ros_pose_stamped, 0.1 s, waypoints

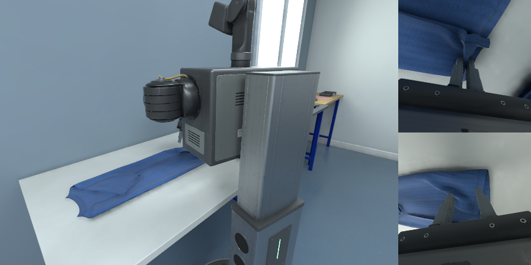R 606 -63 63, -8 33 -94, 23 -91 -34, 41. L 419 -102 17, 0 -1 -100, 24 -97 1, 8. Base. Camera -465 471 531, 81 -49 -33, -52 -85 -1
right_pose: {position: {x: 0.6061, y: -0.0627, z: 0.0635}, orientation: {x: -0.977, y: -0.120, z: 0.022, w: 0.173}}
right_gripper: {position: 0.0412}
left_pose: {position: {x: 0.4193, y: -0.1020, z: 0.0171}, orientation: {x: 0.993, y: 0.122, z: 0.001, w: 0.003}}
left_gripper: {position: 0.0084}
base: {forward: 0.0000, left: 0.0000, turn_left: 0.000}

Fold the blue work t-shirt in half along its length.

right_pose: {position: {x: 0.6064, y: -0.0625, z: 0.0633}, orientation: {x: -0.977, y: -0.120, z: 0.022, w: 0.173}}
left_pose: {position: {x: 0.4187, y: -0.1002, z: 0.0151}, orientation: {x: 0.992, y: 0.123, z: 0.000, w: 0.000}}
left_gripper: {position: 0.0059}
base: {forward: 0.0000, left: 0.0000, turn_left: -0.001}
